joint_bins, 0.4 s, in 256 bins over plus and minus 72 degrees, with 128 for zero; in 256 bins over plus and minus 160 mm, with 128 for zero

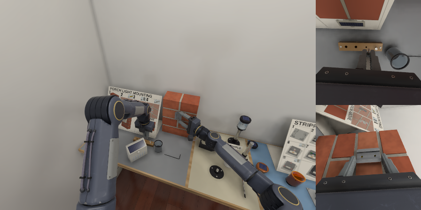R joints 24 96 77 69 -15 12 0, 696 100 183, 52 85 0, -1 1 100, 63. L joints 1 46 -13 77 -11 51 -7, 575 289 84, 7 -3 -100, -6 -100 2, 8. Torso joints 517. Base. Camera 56 29 746, 76 27 -59, 33 -94 0

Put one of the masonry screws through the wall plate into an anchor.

128 128 128 128 128 128 128 124 131 115 137 146 127 103 112 0 128 128 128 128
